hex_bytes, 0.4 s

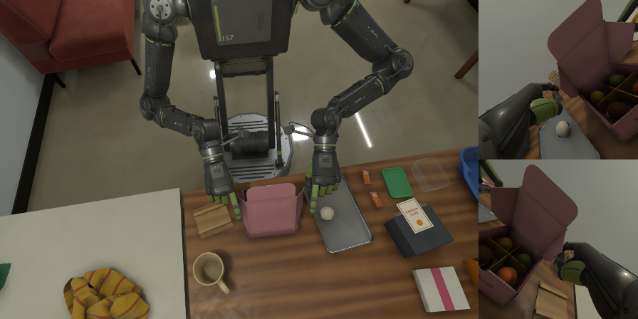R -78 773 249, 8 92 -40, 24 -40 -88, 0, tips 32 78 94, 29 109 121, 5 40 64, -10 37 59, -22 37 55. L 175 774 269, -2 91 -40, 8 40 91, 0, tips 33 -79 95, 29 -112 121, 5 -39 68, -10 -36 63, -23 -37 57. Base. Camera 876, -6 89 45, 100 6 0

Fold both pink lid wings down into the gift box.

84381A7F581D80A804FFF8008008008008008008008008008008008008008008008797F27FE7F2800800FFF8008117F78008008008017FA7E27FF7F37CD8027F97ED800800800
